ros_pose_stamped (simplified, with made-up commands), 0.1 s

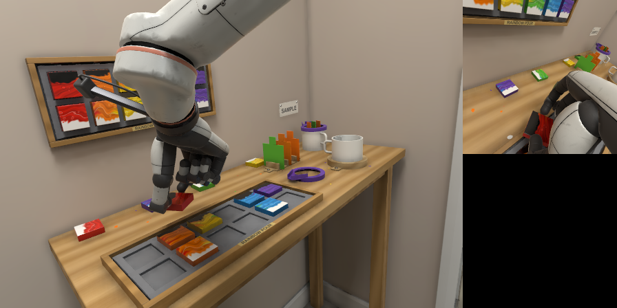R 531 221 70, 21 20 -96, 72 -69 1, 26, tips 24 33 155, 24 97 156, 9 64 89, -15 61 80, -31 60 72. Base. Camera 44 326 280, 87 -42 -26, -45 -89 -10
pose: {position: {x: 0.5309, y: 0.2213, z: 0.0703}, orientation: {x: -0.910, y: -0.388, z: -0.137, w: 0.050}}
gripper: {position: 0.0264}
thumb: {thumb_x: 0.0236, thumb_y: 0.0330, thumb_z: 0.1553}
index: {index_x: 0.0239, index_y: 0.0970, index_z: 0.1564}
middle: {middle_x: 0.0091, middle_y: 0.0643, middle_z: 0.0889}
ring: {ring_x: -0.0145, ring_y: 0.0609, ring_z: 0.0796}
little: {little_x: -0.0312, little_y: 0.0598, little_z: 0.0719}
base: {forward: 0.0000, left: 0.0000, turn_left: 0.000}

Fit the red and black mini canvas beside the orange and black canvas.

pose: {position: {x: 0.5121, y: 0.2460, z: 0.0684}, orientation: {x: -0.941, y: -0.310, z: -0.132, w: 0.044}}
gripper: {position: 0.0108}
thumb: {thumb_x: 0.0239, thumb_y: 0.0386, thumb_z: 0.1534}
index: {index_x: 0.0239, index_y: 0.0923, index_z: 0.1550}
middle: {middle_x: 0.0091, middle_y: 0.0637, middle_z: 0.0895}
ring: {ring_x: -0.0148, ring_y: 0.0606, ring_z: 0.0801}
little: {little_x: -0.0306, little_y: 0.0598, little_z: 0.0718}
